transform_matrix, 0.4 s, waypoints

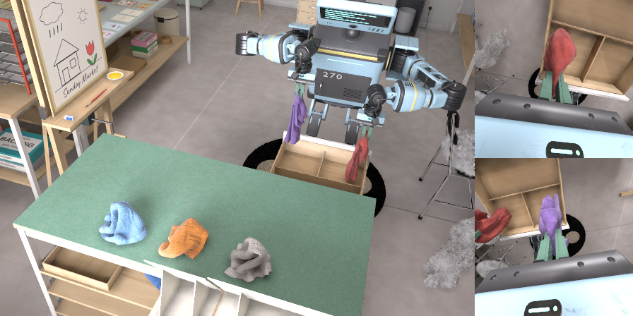R 453 -155 1059, -1 -1 -100, 2 -100 1, 8. L 444 154 912, 2 1 -100, -3 -100 -1, 9. Base. Camera 2102 52 2019, -75 -21 -63, -30 95 4
right matrix: 1.000 0.016 -0.013 0.453 0.015 -1.000 -0.008 -0.155 -0.013 0.007 -1.000 1.059; gripper: 0.008
left matrix: 1.000 -0.026 0.016 0.444 -0.026 -1.000 0.006 0.154 0.016 -0.006 -1.000 0.912; gripper: 0.009
base: 0.000 0.000 0.000

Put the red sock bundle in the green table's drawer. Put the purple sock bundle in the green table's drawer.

right matrix: 1.000 0.015 -0.013 0.453 0.015 -1.000 -0.008 -0.155 -0.013 0.007 -1.000 1.059; gripper: 0.005
left matrix: 1.000 -0.025 0.015 0.444 -0.026 -0.998 0.059 0.125 0.014 -0.059 -0.998 0.848; gripper: 0.005
